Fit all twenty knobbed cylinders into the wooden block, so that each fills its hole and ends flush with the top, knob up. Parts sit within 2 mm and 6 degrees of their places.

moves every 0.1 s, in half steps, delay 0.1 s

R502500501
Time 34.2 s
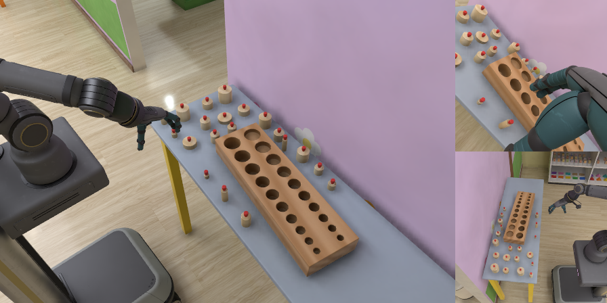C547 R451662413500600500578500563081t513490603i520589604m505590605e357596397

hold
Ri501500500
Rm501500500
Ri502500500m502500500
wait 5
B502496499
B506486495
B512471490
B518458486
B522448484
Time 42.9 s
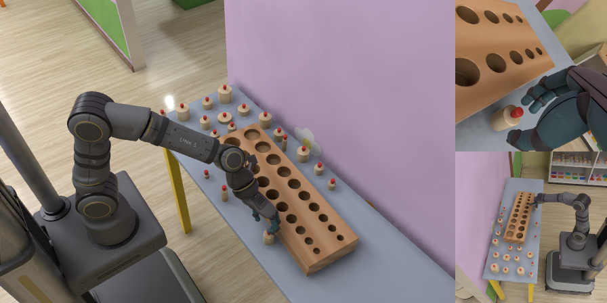C547 R515715384500600500571500430032t513517604i520561606m505561605e424633400

R518504487500532500500
hold
R508504496498512499500
hold
R501500498
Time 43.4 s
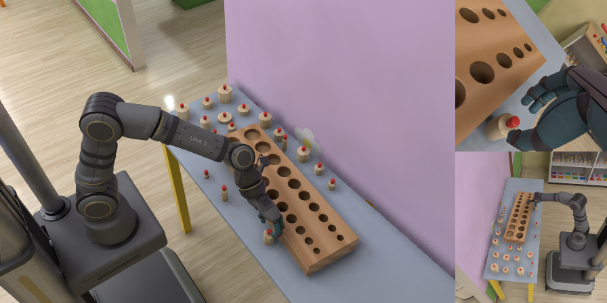C547 R517715383500600500561500421032t513517604i520561606m505561605e429634401

hold
hold
R500512500t500503500i500496500m500497500
R500522500502500501500t500505500i500494500m500495500
R500530500i500494500m500495500
R500528500t500505500i500494500m500495500
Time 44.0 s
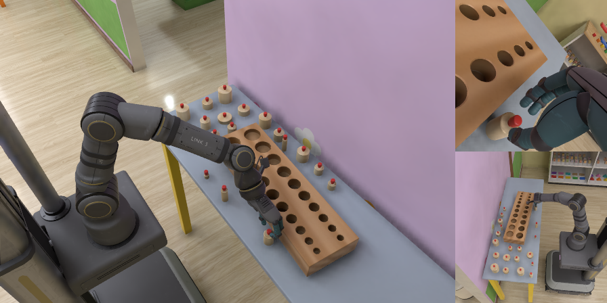C547 R517718383500600500561500420023t513521605i520556606m505557605e430635401

R500520500t500504500i500494500m500495500
Rt500504500i500494500m500495500
Rt500504500i500493500m500495500
Rt500505500i500493500m500495500
Rt500505500i500493500m500495500
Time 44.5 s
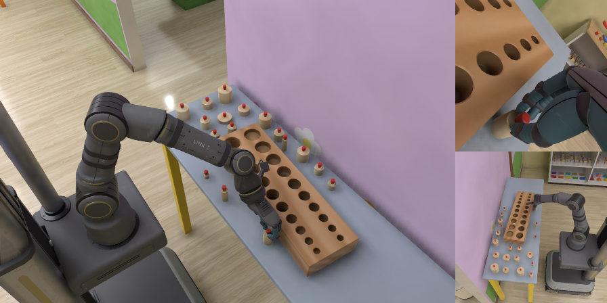C547 R517721383500600500561500420009t513527605i520547606m505550606e431635402

Rt500505500m500494500
Rt500503499i499497499m500498499
Rt500505498i499497498
R501498498i499498499
R501482498
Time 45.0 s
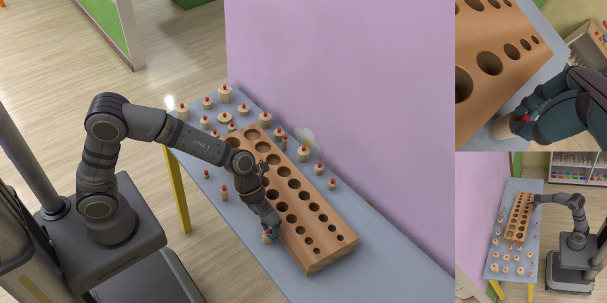C547 R517721383500600500561500420006t513528605i520544606m505548606e431635402

R501460498m500498499
R502426501
R505398504500498500500
R517382511500492500500
R532382518500486500500
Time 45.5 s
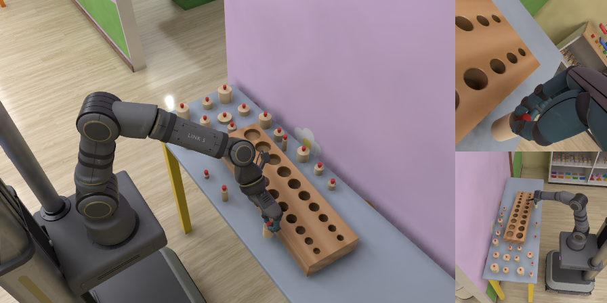C547 R518707383500600500561500421006t513528604i520545606m505548606e426634400

R553404530499476502500
R575434540500466500500
R592474549500458500500
R603504555500454500500
R606526557500452500500
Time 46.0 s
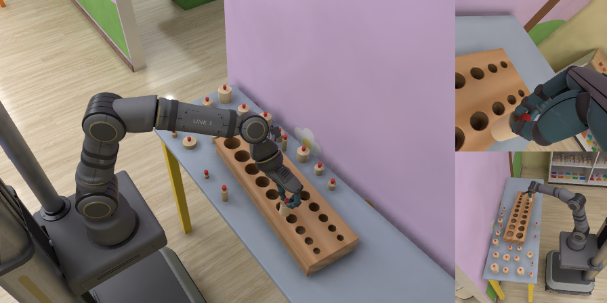C547 R532695390499600500577501436006t513528604i520545606m505548606e433636401

R603538557500454500500
R586546546501460498500
R565546534500470497500
R541534520
hold
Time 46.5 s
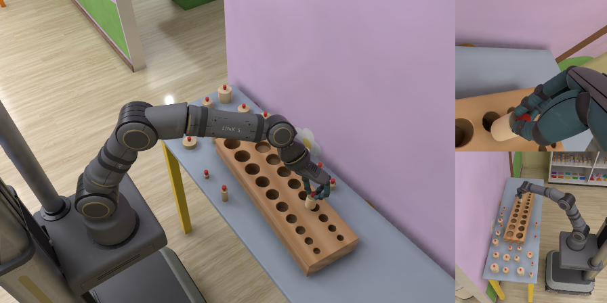C547 R548702399499600499590500457006t513528604i520545606m505548606e446643402

R507506503501496498500
R502502501
hold
hold
R502502501500500497500
R503506503499500494500
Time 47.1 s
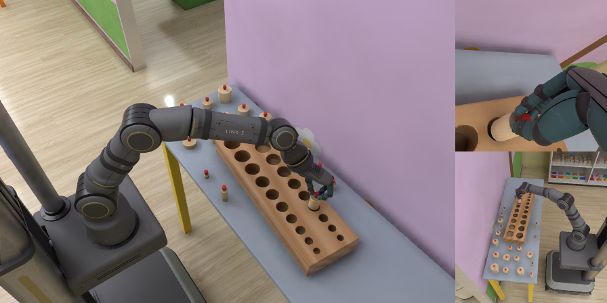C547 R549703399500600500591500459006t513528604i520545606m505548606e446644402

R503512503
R502518501
R501528498
R501540498
R501546498
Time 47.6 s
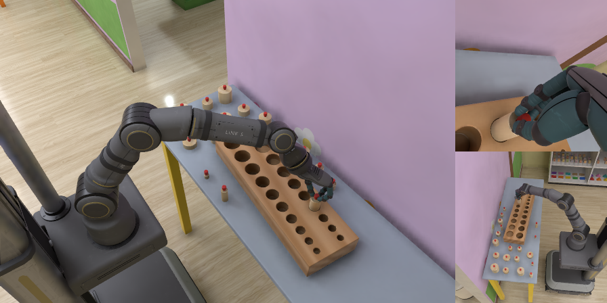C547 R549707399503600500591498459006t513528604i520545606m505548606e447644403

R500550500
R500540500
R500526500t501504499m500497498
R500514500
R500506500
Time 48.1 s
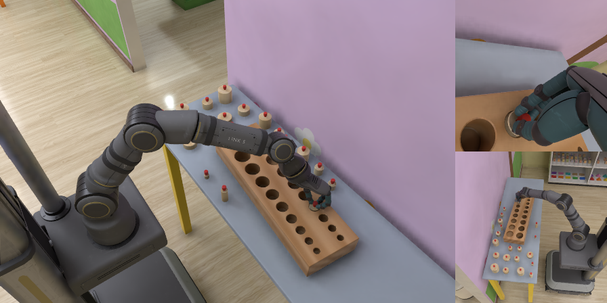C547 R549715399502600500591498459006t513528604i520545606m505548605e448645404

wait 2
Rt501503499m500498499
R500502500t500501500i500499500m500499500
Rt500499500i500501500m500501500
Rt500499500i500502500m500502500
Rt500498500i500503500m500502500
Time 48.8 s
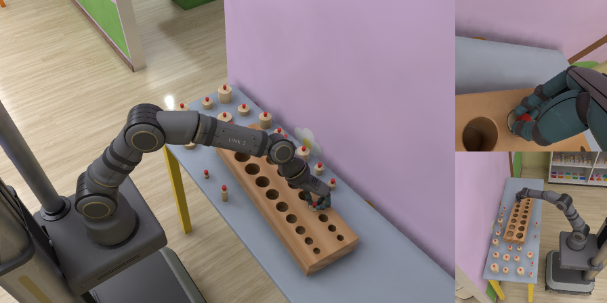C547 R549715399503600500591498459008t513527605i520545606m505549605e448645404

R500498500t500497500i500503500m500503500
R500488500t500495500i500507500m500505500
R502476504t500490500i499511499m500511500
R506472518500494500500t500492500i500513499
R510476536499484502500t500496500
